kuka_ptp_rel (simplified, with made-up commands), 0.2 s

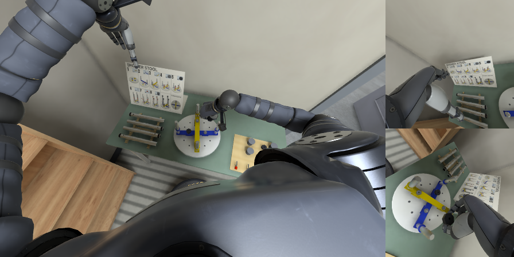R joints 21 55 -44 122 42 -68 -13, 429 -236 236, 12 -36 -93, 52 82 -25, 15, tips 15 27 124, 15 68 125, 6 45 62, -11 42 56, -22 42 51. L joints 87 17 -67 91 52 -97 63, 603 24 539, 0 0 -100, -100 0 0, 96, tips 15 12 123, 21 -106 124, 4 -106 125, -13 -107 122, -28 -104 102. Torso joints 845. Base. Head -20 62. Camera 111 -22 820, 44 -16 -88, -34 -94 0

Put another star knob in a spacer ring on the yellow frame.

R: PTP_REL {A1 1.27, A2 -2.00, A3 -1.70, A4 -2.58, A5 6.34, A6 1.98, A7 -7.26}
R: GRIP(0.4)
